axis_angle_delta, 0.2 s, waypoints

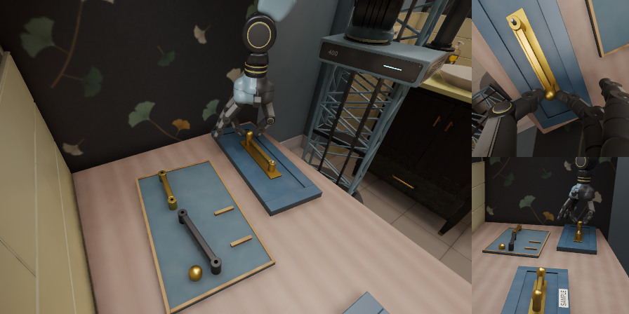R 580 -64 76, 0 0 -100, 71 -70 0, 20, tips 0 -23 176, 30 99 175, 0 20 178, -30 99 175. Base. Camera 1058 355 461, -56 -55 -61, -73 68 5

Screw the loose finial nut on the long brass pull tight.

position: 0.0 -0.1 0.0; rotation: -0.02 0.01 -1.00 26.8; gripper: 0.5; thumb: 0.0 1.2 -0.4; index: 0.0 -0.1 0.0; middle: 0.0 -1.6 -0.7; ring: 0.0 -0.1 0.1
base: 0.0 0.0 0.0
